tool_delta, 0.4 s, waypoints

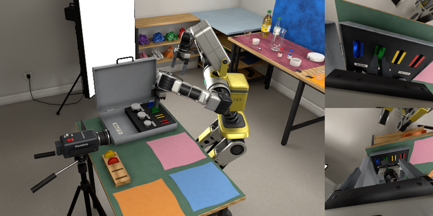R 119 847 1772, -23 97 -13, 47 -1 -88, 110. L -10 1053 1663, -16 98 -8, 44 0 -90, 7. Base. Camera 1130, 2 54 84, 100 -3 0

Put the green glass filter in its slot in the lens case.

L503500515500500500493 B500500500
